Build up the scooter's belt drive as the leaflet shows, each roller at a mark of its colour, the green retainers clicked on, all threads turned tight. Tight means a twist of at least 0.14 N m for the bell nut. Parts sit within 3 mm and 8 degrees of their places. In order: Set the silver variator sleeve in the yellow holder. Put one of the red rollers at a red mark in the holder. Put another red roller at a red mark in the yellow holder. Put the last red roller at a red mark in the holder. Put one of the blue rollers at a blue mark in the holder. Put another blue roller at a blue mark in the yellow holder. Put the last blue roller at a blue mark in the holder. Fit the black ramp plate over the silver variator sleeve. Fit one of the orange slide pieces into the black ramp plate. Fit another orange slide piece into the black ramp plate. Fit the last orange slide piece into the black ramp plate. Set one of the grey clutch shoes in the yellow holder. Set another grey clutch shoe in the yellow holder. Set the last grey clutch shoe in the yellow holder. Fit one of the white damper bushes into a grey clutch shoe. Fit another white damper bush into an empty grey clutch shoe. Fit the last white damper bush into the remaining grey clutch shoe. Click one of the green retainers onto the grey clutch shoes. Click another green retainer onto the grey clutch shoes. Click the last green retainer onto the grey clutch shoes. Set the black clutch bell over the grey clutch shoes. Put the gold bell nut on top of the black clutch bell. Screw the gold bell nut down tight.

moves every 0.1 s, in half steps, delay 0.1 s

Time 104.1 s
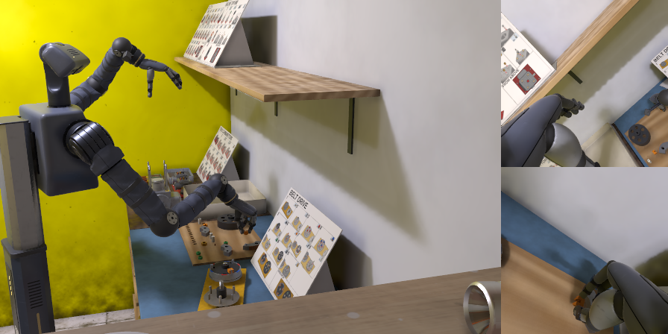C514 R492677717499600500598501522004t515532625i516558626m506544565r491541558l479540553e430643641 L416553761523597510404524487096t515512623i521394624m504394625r487393622l472396602e337552807

R481486398500446508500
R473498392500442504500
R467494392500442500500
R461486392502442498500
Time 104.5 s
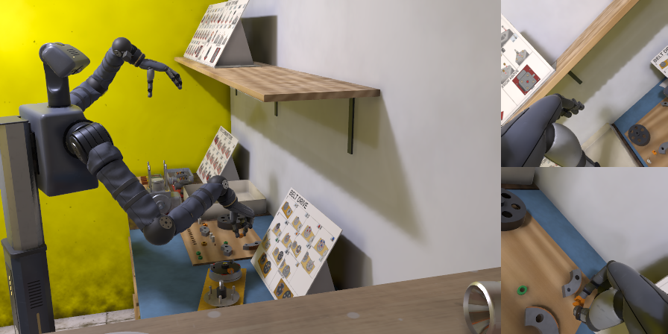C514 R487675694497600498580504560004t515532625i516558626m506544565r490541558l478541552e429636611 L416553760523597510404524487096t515512623i521394624m504394625r487393622l472396602e337552807

R457480392504444496500
R455476394504444496500
R455474398504446498500
R461478412504452500500e489366416
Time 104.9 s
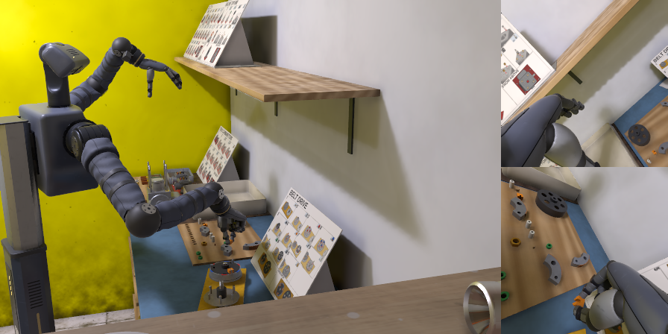C514 R477670671501600500549500587004t515532625i516558626m506544565r490541558l478541552e425612582 L416552760523597510404524487096t515512623i521394624m504394625r487393622l472396602e337552807

R469484430502460500500e481410446
R473486438502464500500e466464464
R471496430502462502500e448506471
R467510422502458502500e442528479
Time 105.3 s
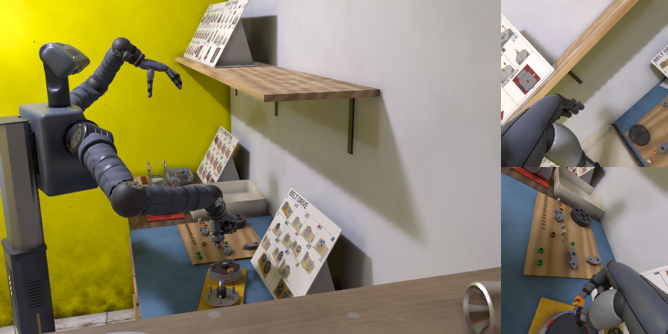C514 R471667656501600502521498598004t515532625i516558626m506544565r490541558l478541552e417602573 L416553761523597510404524487096t515512623i521394624m504394625r487393622l472396602e337552807

R475524438502468500500e460524488
R486536466500482500500e484516498
R494532486498492502500
R500518496
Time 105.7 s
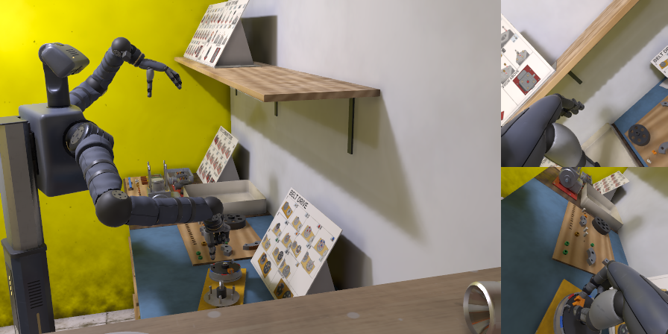C514 R467673647500600503505497600004t515532625i516558626m506544565r490541558l478541552e412606571 L416552760523597510404524487096t515512623i521394624m504394625r487393622l472396602e337552807

R500512500
R500510500
hold
hold
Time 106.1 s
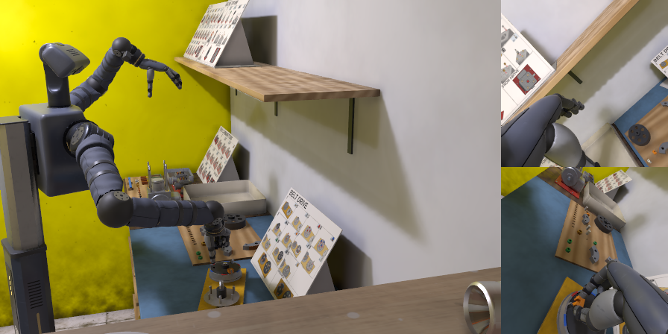C514 R467675647500600503505497600004t515532625i516558626m506544565r490541558l478541552e412607572 L416552760523597510404524487096t515512623i521394624m504394625r487393622l472396602e337552807

hold
R500504500498500500500
R500508498
R500512498
R500512500
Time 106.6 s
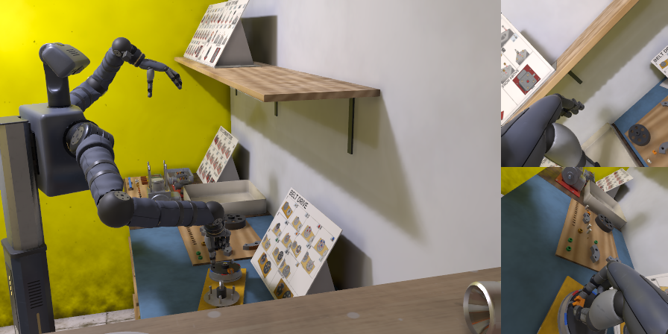C514 R467676647500600502505498600004t515532625i516558626m506544565r490541558l478541552e412607572 L416553761523597510404524487096t515512623i521394624m504394625r487393622l472396602e337552807

R500512502
R498512500
R498510500
R500508500
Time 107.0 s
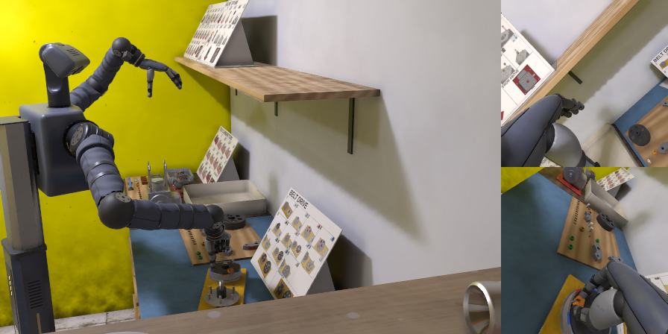C514 R467679647500600502505498600004t515532625i516559626m506544565r490541558l478541552e412608572 L416553761523597510404524487096t515512623i521394624m504394625r487393622l472396602e337552807

hold
hold
R500500500
hold
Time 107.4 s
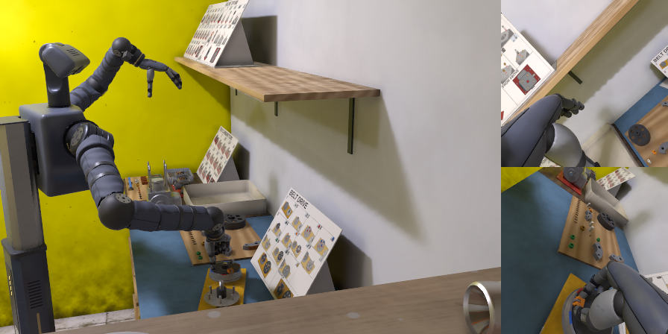C514 R467680647500600502505498600004t515532625i516559626m506544565r490541558l478541552e412608573 L416553761523597510404524487096t515512623i521394624m504394625r487393622l472396602e337552807

Rt501507498i501493498r500501500
Rt500502499i500497499
Rt500499500i500501500r500499500
Rt500498500i500502500r500499500
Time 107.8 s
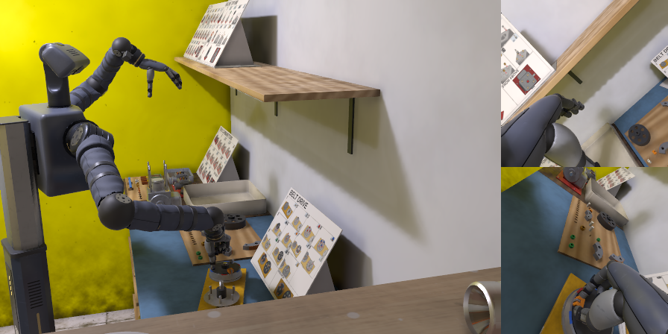C514 R467680647500600502505498600005t514531625i516559626m506544565r490542558l478541552e412609573 L416553761523597510404524487096t515512623i521394624m504394625r487393622l472396602e337552807

Rt500497500i499503500
Rt500496500i499504500
Rt500494500i499508499m500499503r500500502l500499503
Rt501496500i500506499m500498504r500499506l500499504
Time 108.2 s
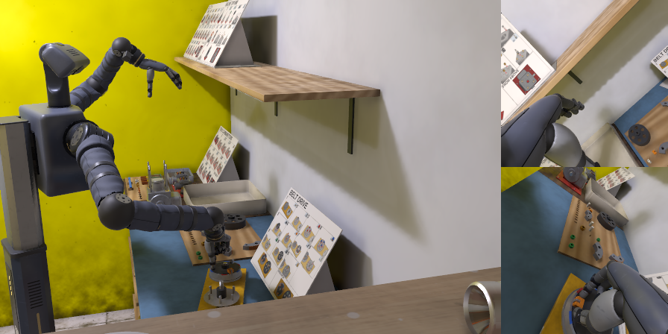C514 R467680647500600502505498600010t514528625i515562626m506544565r490541558l478541552e412609573 L416553761523597510404524487096t515512623i521394624m504394625r487393622l472396602e337552807

Ri500503500m500500507l500499503
Rr500500504
R500496500t501498500i500501500r500500502l500500502
R500478502t500497500m500500502r500500502
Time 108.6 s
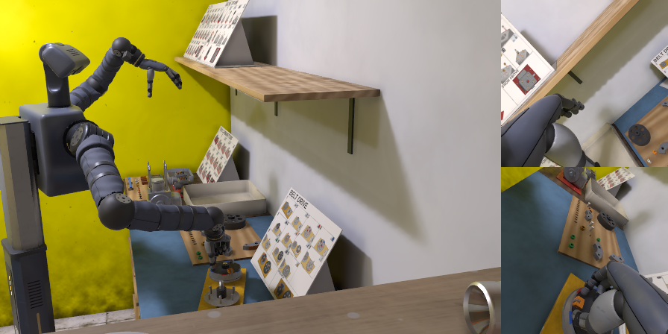C514 R467680647500600502505498600015t515525624i515567626m506544572r490540564l478540556e412608573 L416553761523597510404524487096t515512623i521394624m504394625r487393622l472396602e337552807

R498456506500502500500t500499500m500500502r500500502
R496440528498510500500t500501500l501500502
R495436554498518500500t500502500
R495458568500522500500e538462508
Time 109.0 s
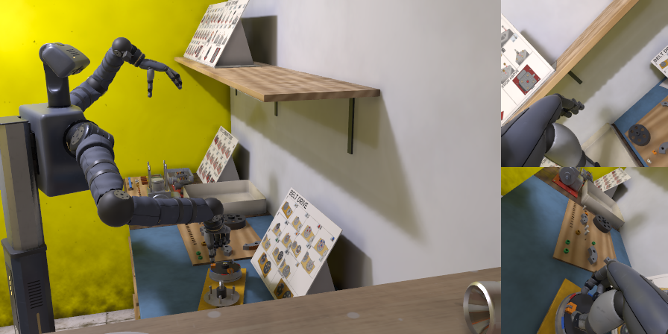C514 R467669651500600501510499600017t515524624i515568625m506544574r490540566l478540558e414603572 L416552760523597510404524487096t515512623i521394624m504394625r487393622l472396602e337552807

R495486574500522500500l500499501
R495500572500522500500e550482526
R495504570500520500500e522548530
R495506574502518500500e504596540
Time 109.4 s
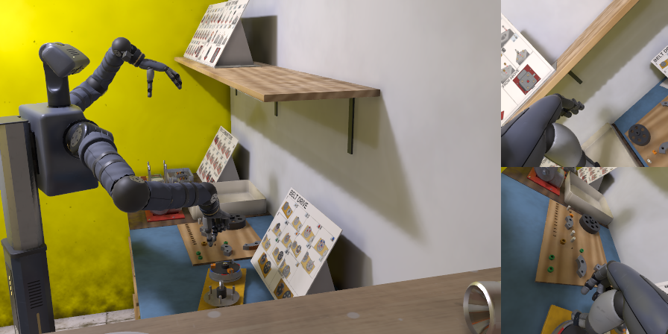C514 R465666667500600500526500597016t515525624i515568625m506544574r490540566l478539560e423602577 L416553761523597510404524487096t515512623i521394624m504394625r487393622l472396602e337552807

R493506578502518500500e504602552
R491506590500520500500e509602570
R491504606498520498500e515606594
R489500618498520498500
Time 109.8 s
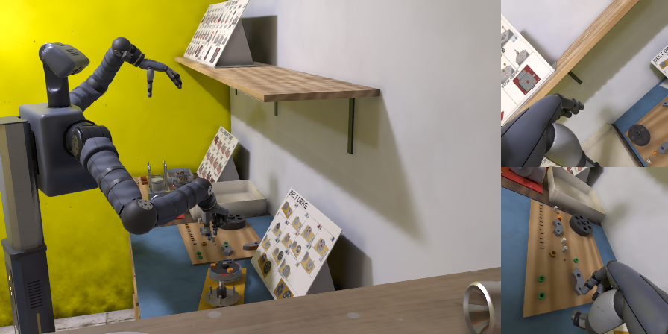C514 R463668685500600500539500592016t515525624i515568625m506544574r490540566l478539560e425625592 L416552760523597510404524487096t515512623i521394624m504394625r487393622l472396602e337552807

R487496620500522498500
R485496618500522498500
R485496614498524500500
R483498614500528500500
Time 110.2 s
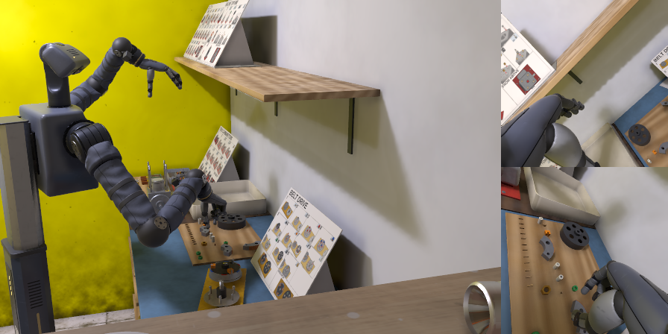C514 R460667712501600499554500584016t515525624i515568625m506544574r490540566l478539560e428641620 L416553761523597510404524487096t515512623i521394624m504394625r487393622l472396602e337552807

R481502616500534498500
R477508616500540498500
R475514614500546500500
R475524608502550500500e475502624
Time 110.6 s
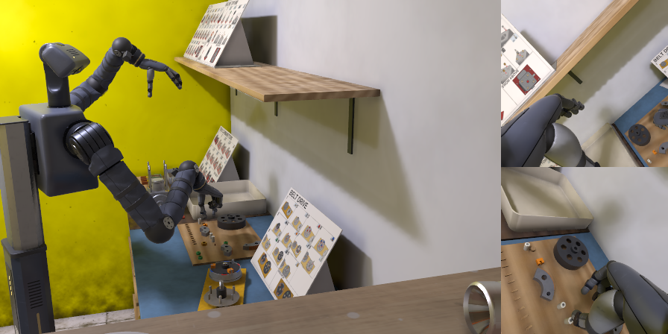C514 R456668737500600499575501566016t515525624i515568625m506544574r490540566l478539560e423648650 L416553761523597510404524487096t515512623i521394624m504394625r487393622l472396602e337552807

R475532600502552498500e477490612
R481538578502546498500e469490594
R485544558502536500500
R490542532502522500500
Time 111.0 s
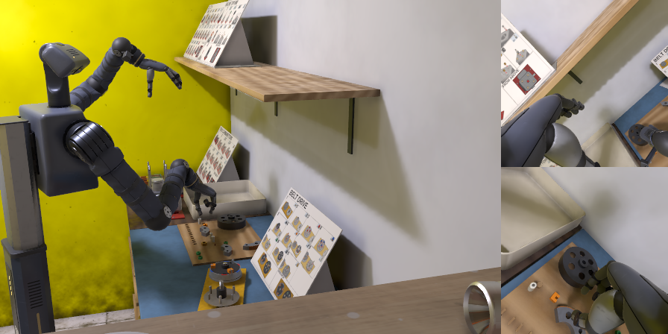C514 R451675757500600499593500536016t515525624i515568625m506544574r490540566l478539560e417646671 L416553761523597510404524487096t515512623i521394624m504394625r487393622l472396602e337552807

R494532514500510498500
R498520504
hold
hold
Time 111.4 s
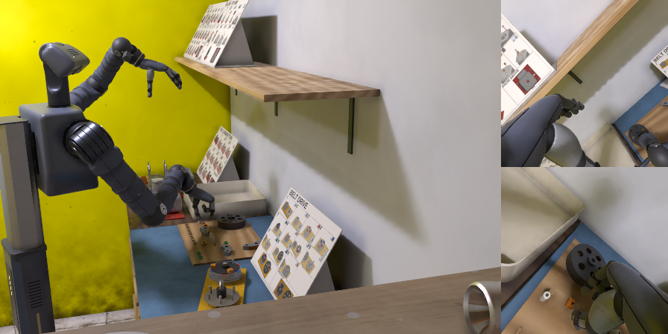C514 R450681760501600499596500529016t515525624i515568625m506544574r490540566l478539560e414646674 L416553761523597510404524487096t515512623i521394624m504394625r487393622l472396602e337552807

hold
R500518504502502502500
R500534508502504502500
R500536508
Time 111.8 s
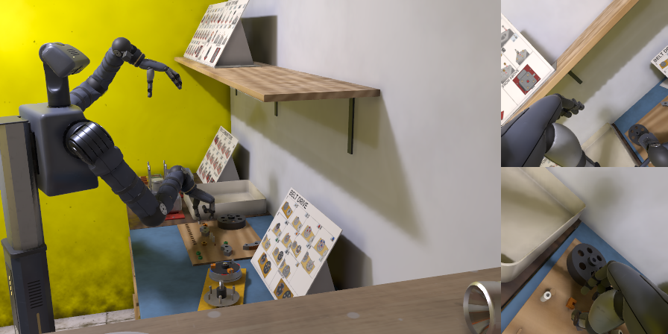C514 R450684761500600500596500528016t515525624i515568625m506544574r490540566l478539560e413646674 L416553761523597510404524487096t515512623i521394624m504394625r487393622l472396602e337552807

R500526504
R498514500
hold
hold
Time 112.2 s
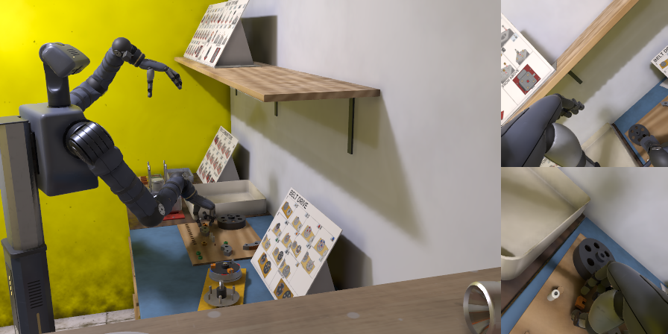C514 R450689762500600500596500527016t515525624i515568625m506544574r490540566l478539560e412646674 L416553761523597510404524487096t515512623i521394624m504394625r487393622l472396602e337552807

Rt500504500i500496500
Rt500505500i500495500
Rt500505500i500495500
Rt499505500i500495500
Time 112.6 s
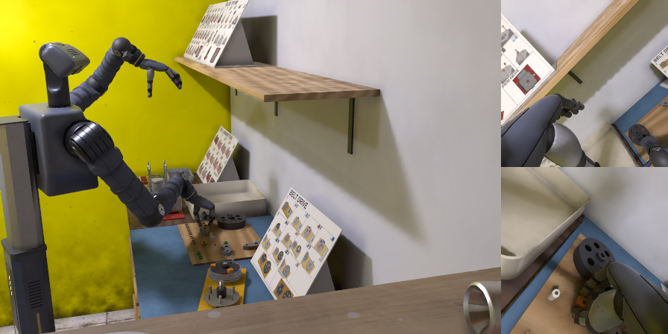C514 R450689762500600500596500527009t516529624i515564625m506544574r490540566l478539560e412646674 L416553761523597510404524487096t515512623i521394624m504394625r487393622l472396602e337552807

Rt499504500i500495500
Rt500504500i501495500
Ri500498500
Rt501504499i501495499l501500499
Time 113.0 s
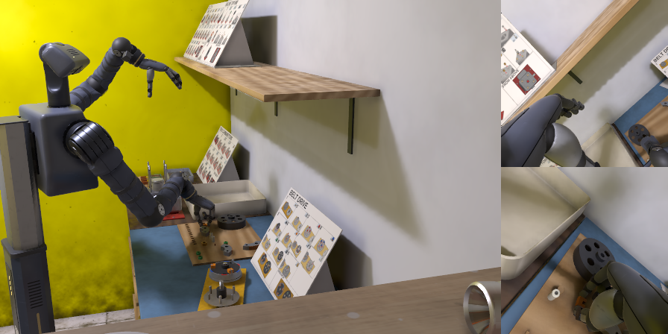C514 R450689762500600500596500527005t515532625i516561626m506544574r490540566l478539560e413646674 L416553761523597510404524487096t515512623i521394624m504394625r487393622l472396602e337552807

Rt501507497i501492497m500500497r500500497l501500497
hold
Rt500509498i501492498m500500497r500500497l501500497
Rm500500497r500500497l501500497
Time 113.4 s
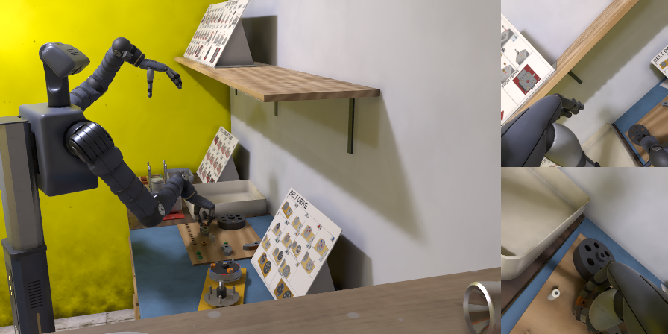C514 R450689762500600500596500527004t515533624i516559625m507544571r490540563l479539557e413646674 L416553761523597510404524487096t515512623i521394624m504394625r487393622l472396602e337552807

Rm500500497
R500496500t501508498m500500497r500500497l500500498
R500478500
R502458494500496500500i501491497m500500497r500501498l500501499
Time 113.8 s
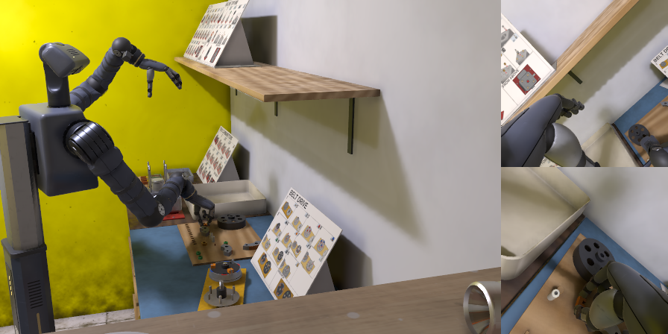C514 R450687762500600500596500527003t515533625i516560626m507544568r490540560l479539554e413646675 L416553761523597510404524487096t515512623i521394624m504394625r487393622l472396602e337552807

R508442474500480498500
R514436450500464498500e545502432
R519452432500452498500m500500498r499501499l500501499
R523474422500446498500
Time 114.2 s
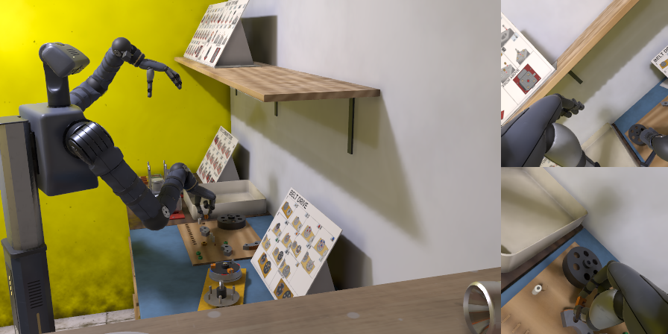C514 R452675752501600501587498549004t515533625i516559626m507544565r490541559l479540553e421647661 L415553761523597510404524487096t515512623i521394624m504394625r487393622l472396602e337552807

R523490418500444498500
R523498418502442498500i501492498r500501499
R523502416502442498500
R525506414500444500500
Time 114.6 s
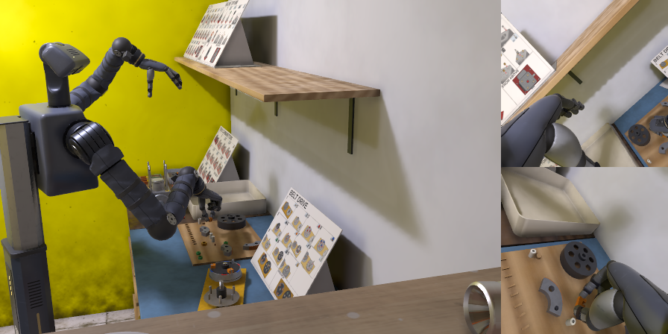C514 R458674734503600502558496581004t515533625i516560626m507544564r490542558l478541553e430643635 L416553761523597510404524487096t515512623i521394624m504394625r487393622l472396602e337552807

R527508410500444500500
R529506406502444500500
R531504400500442500500
R533502396500444500500
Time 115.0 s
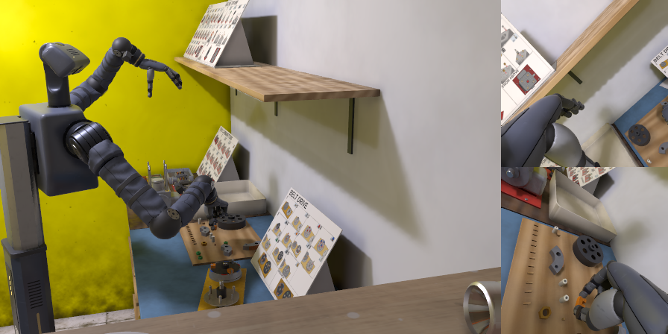C514 R464675714503600503518496598004t515533625i516560626m507544564r490542558l478541552e436629612 L416553761523597510404524487096t515512623i521394624m504394625r487393622l472396602e337552807

R535498394500446502500
R535494392498446502500
R535490392498444500500
R533488392498444500500
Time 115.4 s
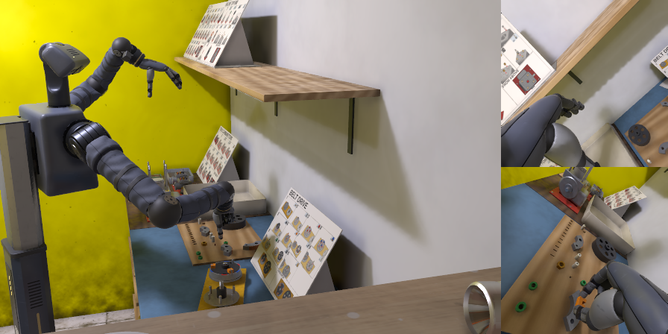C514 R471673690502600504477497597004t515533625i516560626m507544564r490542558l478541552e438617599 L416553761523597510404524487096t515512623i521394624m504394625r487393622l472396602e337552807

R529486396498444500500
R527484398498444500500
R525482404498444502500
R523484414498444502500
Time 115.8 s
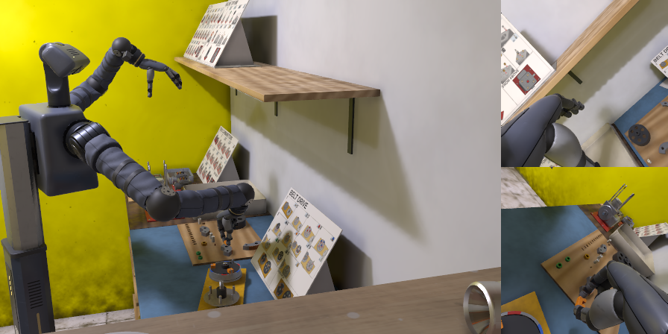C514 R478670668501600504440497580004t515533625i516560626m507544564r490542558l478541552e439611596 L416553760523597510404524487096t515512623i521394624m504394625r487393622l472396602e337552807

R517494428498448500500
R513504442498454500500
R508520460498468500500
R504532478498482502500
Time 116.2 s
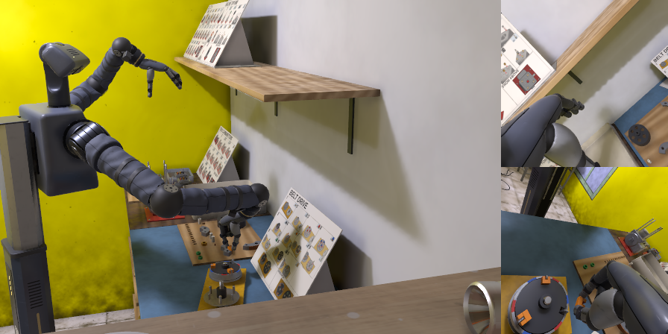C514 R481670655500600505417498556004t515533625i516560626m507544564r490542558l478541552e441610598 L416553761523597510404524487096t515512623i521394624m504394625r487393622l472396602e337552807

R500528492498490502500
R500516498498496500500
R500508500
R500508500
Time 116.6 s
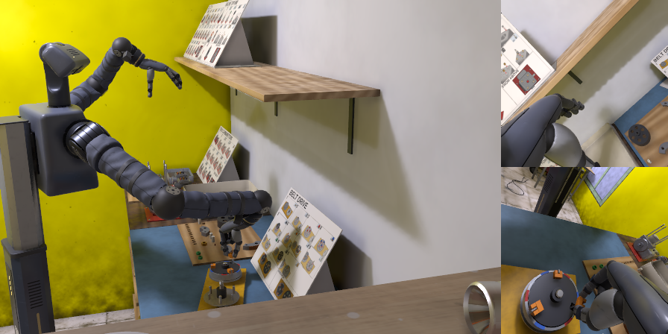C514 R481674654500600504415498552004t515533625i516560626m507544564r490542558l478541552e441612600 L416553761523597510404524487096t515512623i521394624m504394625r487393622l472396602e337552807

hold
hold
hold
R500500500500502500500
R500502500498504502500
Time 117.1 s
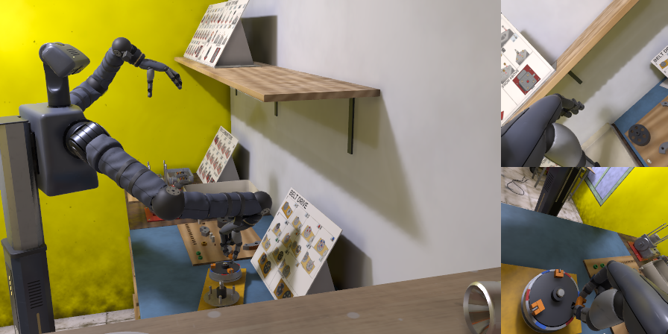C514 R481675654500600504415498552004t515533625i516560626m507544564r490542558l478541552e441613600 L416553761523597510404524487096t515512623i521394624m504394625r487393622l472396602e337552807

R500502500498506502500
R500502500498504502500
R500506500
R500512502
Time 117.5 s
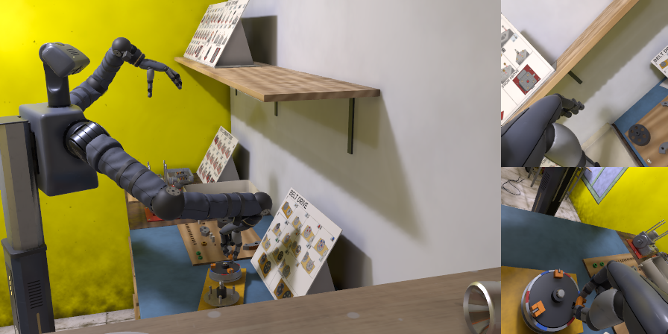C514 R481676654498600502417497555004t515533625i516560626m507544564r490542558l478541552e441613601 L416553761523597510404524487096t515512623i521394624m504394625r487393622l472396602e337552807

R500514502
R500514500
R500512500
R500510500
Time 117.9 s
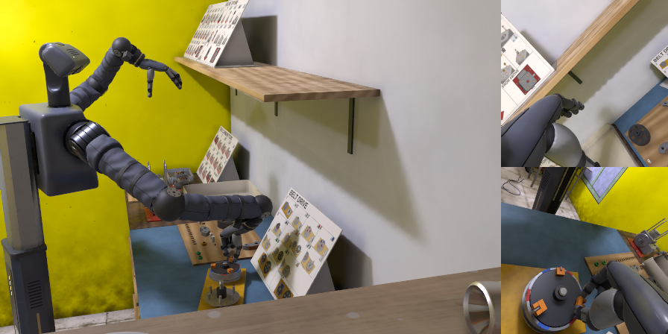C514 R481679654498600502416497555004t515533625i516560626m507544564r490542558l478541552e441615602 L416553761523597510404524487096t515512623i521394624m504394625r487393622l472396602e337552807

hold
hold
hold
Rt501504499i501496499
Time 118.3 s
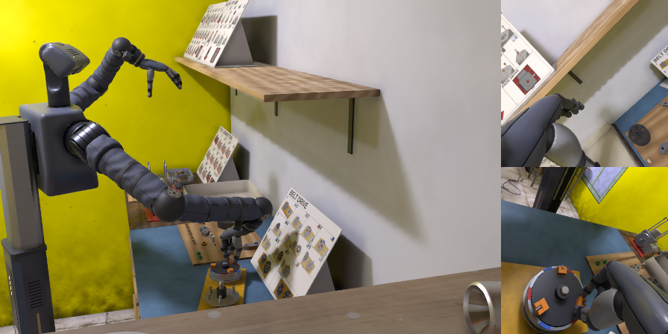C514 R481680654498600502416497555004t515533625i516560626m507544564r490542558l478541552e441615602 L416553761523597510404524487096t515512623i521394624m504394625r487393622l472396602e337552807

Rt500499500i500499500
Rt500498500i500501500
Rt500497500i500503500
Rt500497500i499504500
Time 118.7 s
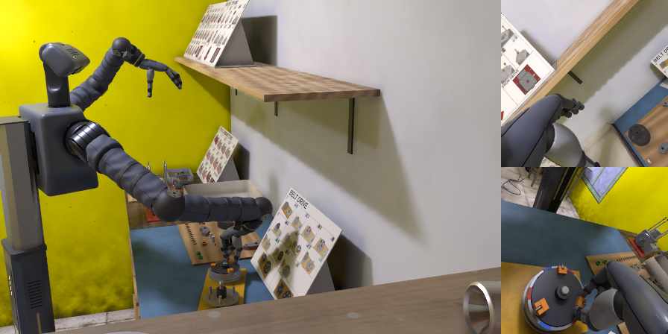C514 R481680654498600502416497555006t515531625i516561626m507544564r490542558l478541552e441615602 L416553761523597510404524487096t515512623i521394624m504394625r487393622l472396602e337552807

Rt500494500i499507500m500500502r500500502l500500502
Ri499505499r500500503l500499504
Rt501495499i500502499m500499507r500499504
Rm500500505r500500504l500500503
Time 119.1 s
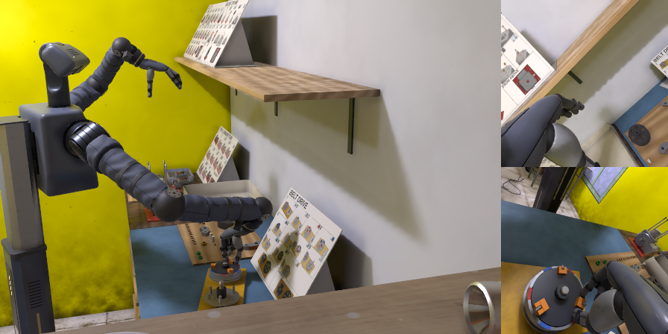C514 R481680654498600502416497555014t515526625i515567626m507544566r490542560l478540555e441615602 L416553761523597510404524487096t515512623i521394624m504394625r487393622l472396602e337552807

Rm499500504l500500502
R500490500500502500500t500494500i500506500m499500502r500500502
R498470502500504500500t500496501m500500502r500500502l501500501
R498456506500514500500m500500502l501500501
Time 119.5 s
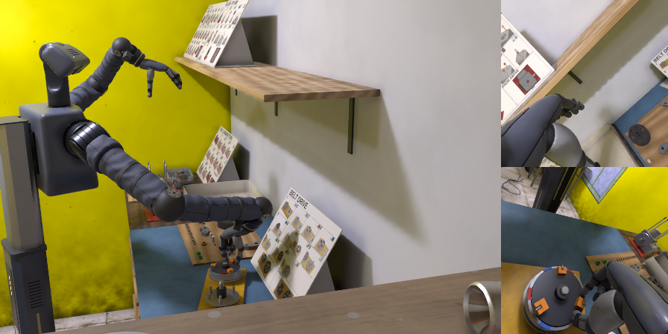C514 R481678654498600502417497556020t515522624i515570625m506543572r490541564l478540558e441614601 L416553761523597510404524487096t515512623i521394624m504394625r487393622l472396602e337552807

R496454510500532500500i500502500m500500502r500499501
R496464514498546498500m500500502r500499501l500499501
R494476518498554498500e482466454
R494486522498556498500r500499501
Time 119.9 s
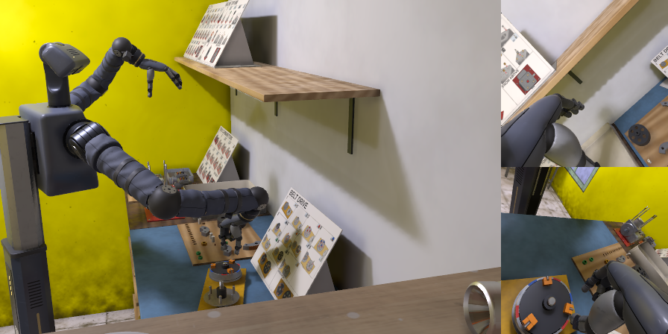C514 R481669657500600501434499576023t515520625i515573625m506543574r490541565l478539559e438608593 L416553761523597510404524487096t515512623i521394624m504394625r487393622l472396602e337552807

R494492524498556498500
R494498528498556498500
R494502532498556498500
R494504540498556500500
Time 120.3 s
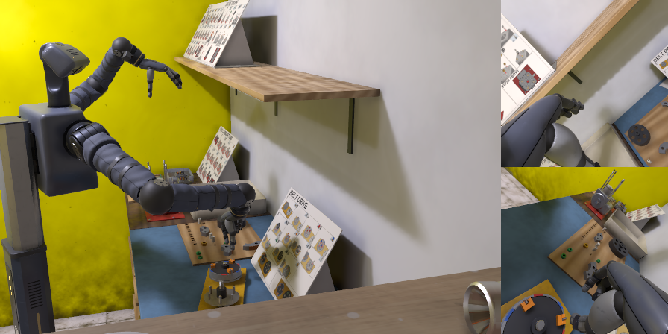C514 R479668663501600499472502596023t515520625i515573625m506543574r490540566l478539559e435602586 L416553761523597510404524487096t515512623i521394624m504394625r487393622l472396602e337552807

R492508550496558500500
R491514566494558500500
R491518584494556502500
R493520588494556502500
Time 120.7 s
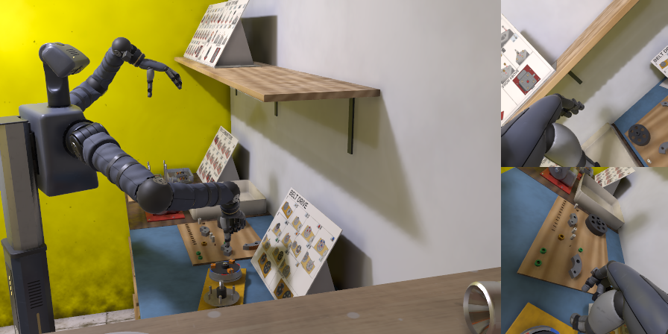C514 R478671675500600494514506599023t515520625i515573625m506543574r490540566l478539559e436606589 L416552760523597510404524487096t515512623i521394624m504394625r487393622l472396602e337552807

R495518578494556502500
R499514560494558502500
R500512544496558502500
R502512534496558502500
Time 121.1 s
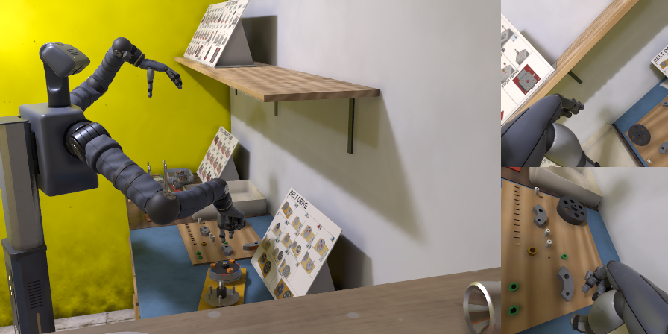C514 R476674690494599491553510584023t515520625i515573625m506543574r490540566l478539559e438619601 L416553761523597510404524487096t515512623i521394624m504394625r487393622l472396602e337552807

R502512528496556502500
R502512522496554502500
R502512518498552502500
R500512516498546502500
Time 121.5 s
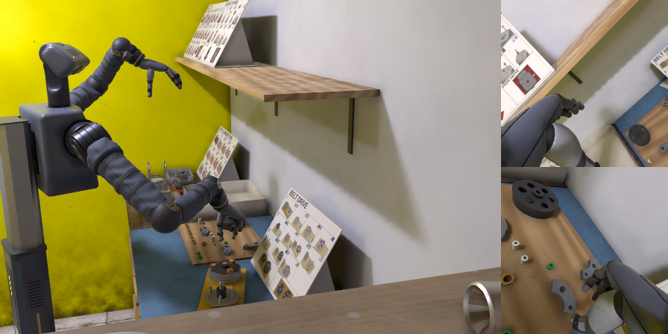C514 R476677696489599492583514555023t515520625i515573625m506543574r490540566l478539559e437628610 L416553761523597510404524487096t515512623i521394624m504394625r487393622l472396602e337552807

R500514512498538502500
R502516508498528502500
R502516504500518500500
R500512502500510500500
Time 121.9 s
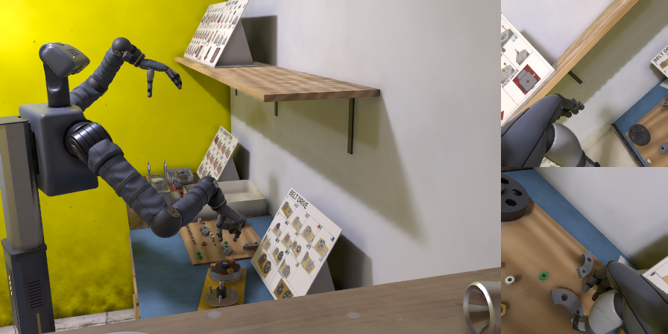C514 R477680699485599495594515531023t515520625i515573625m506543574r490540566l478539559e435633616 L416553761523597510404524487096t515512623i521394624m504394625r487393622l472396602e337552807

R498506500
hold
hold
R500518506
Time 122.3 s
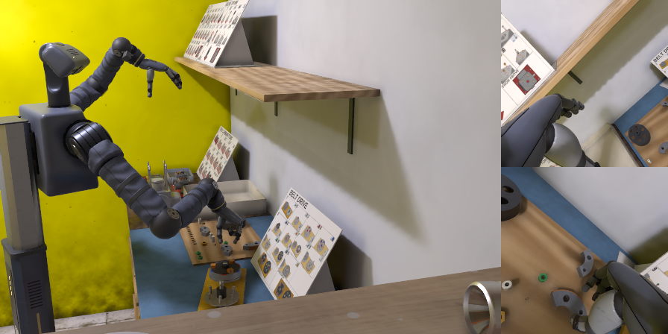C514 R477681699485599495595515529023t515520625i515573625m506543574r490540566l478539559e435633617 L416553761523597510404524487096t515512623i521394624m504394625r487393622l472396602e337552807

R498536510
R498536508
R500526504
R500514502
